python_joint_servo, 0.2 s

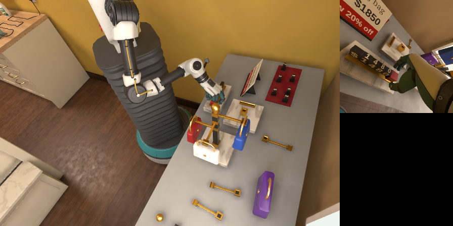R joints -23 23 115 -16 -80 63, 279 -412 71, -11 -8 -99, 60 -80 0, 46, tips 14 16 125, 24 77 125, 7 77 125, -10 40 66, -22 40 59. Torso joints 457. Base. Camera -46 -1030 930, 8 61 -79, 91 -36 -19
arm.servo_j([-0.399, 0.393, 2.010, -0.277, -1.403, 1.100])
arm.gripper.move(0.046)
arm.move_thumb(0.014, 0.016, 0.125)
arm.move_index(0.024, 0.077, 0.125)
arm.move_middle(0.007, 0.077, 0.125)
arm.move_ring(-0.010, 0.040, 0.066)
arm.move_little(-0.022, 0.040, 0.059)
torso.move(0.457)
base.move(0.000, 0.000, 0.000)

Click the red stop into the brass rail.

arm.servo_j([-0.396, 0.394, 2.014, -0.275, -1.409, 1.098])
arm.move_thumb(0.014, 0.017, 0.125)
arm.move_index(0.024, 0.076, 0.125)
arm.move_little(-0.021, 0.039, 0.060)
